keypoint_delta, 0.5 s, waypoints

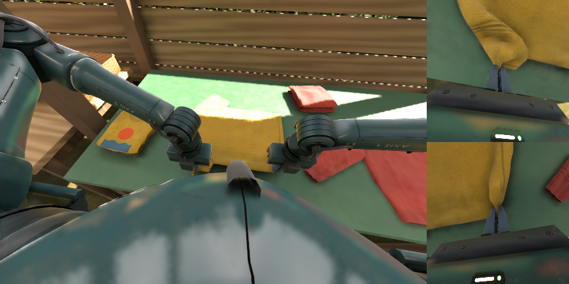R 213 436 207, 2 99 10, 99 0 -16, 4. L -63 427 205, 0 100 3, 99 0 -16, 4. Base. Head 9 54. Camera 476, 0 81 58, 100 0 0

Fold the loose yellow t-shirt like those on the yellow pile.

R503497513502500487493500488 L502495516496501492504501491 B500500500 E500499
